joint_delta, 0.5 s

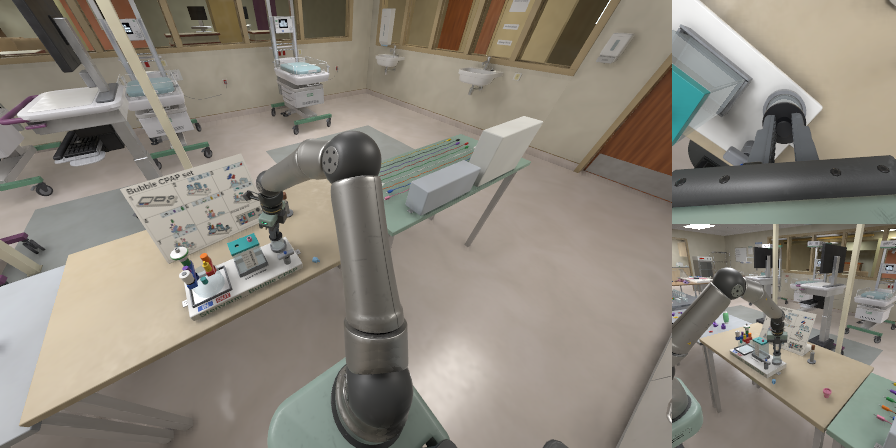R joints 27 39 34 95 -21 47 -31, 607 0 108, 10 9 -99, 71 -70 0, 16. Torso joints 489. Base. Camera 2 107 705, 61 -38 -69, -52 -85 0

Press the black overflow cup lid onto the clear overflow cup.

R500500500502500498501510 B500500500
